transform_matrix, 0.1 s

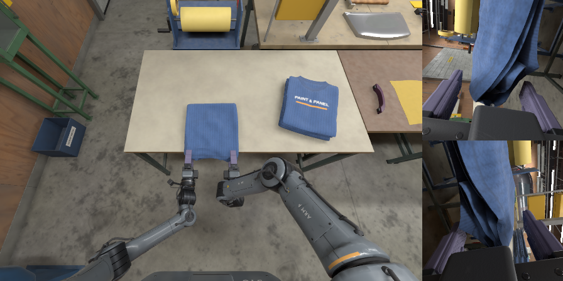R 445 -107 -4, 99 0 -14, 14 0 99, 84. L 446 109 1, 99 0 -14, -14 1 -99, 84. Base. Head 0 69. Camera 216 0 815, 36 0 -93, 0 -100 0
right matrix: 0.000 0.139 0.990 0.445 1.000 -0.001 0.000 -0.107 0.001 0.990 -0.139 -0.004; gripper: 0.084
left matrix: -0.004 -0.138 0.990 0.446 -1.000 0.005 -0.003 0.109 -0.005 -0.990 -0.138 0.001; gripper: 0.084
base: 0.000 0.000 0.000
head: 0.000 1.201

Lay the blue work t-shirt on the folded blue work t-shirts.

right matrix: 0.002 0.139 0.990 0.451 1.000 -0.001 -0.002 -0.107 0.000 0.990 -0.139 -0.005
left matrix: -0.004 -0.139 0.990 0.452 -1.000 0.004 -0.004 0.109 -0.003 -0.990 -0.139 0.001
